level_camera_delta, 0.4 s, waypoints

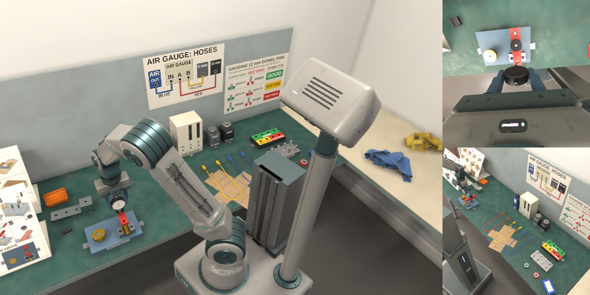R -352 913 785, 0 100 0, 87 0 49, 51. Base. Camera 1908, 2 63 77, 100 -3 0

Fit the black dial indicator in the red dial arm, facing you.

R507511495500500500491 B500500500
